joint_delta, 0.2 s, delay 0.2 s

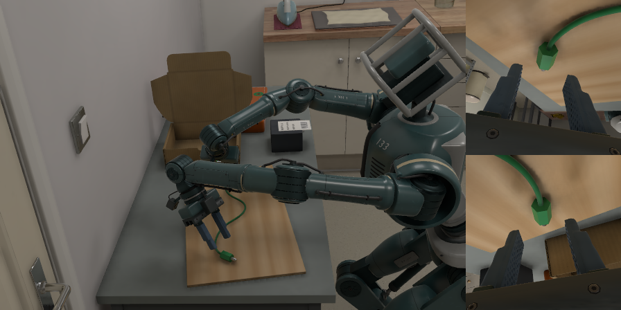R joints 107 -5 -123 46 -77 103 -45, 573 -115 867, -3 -55 -83, 100 -6 1, 45. L joints 104 12 -120 40 -66 115 -10, 540 238 868, -45 28 -85, -52 -85 0, 45. Torso joints 229. Base. Camera 301 1316 1730, 15 -86 -49, -99 -13 -7

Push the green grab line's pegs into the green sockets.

R497515497522496488509500 L499519502540501484521500 B500500500
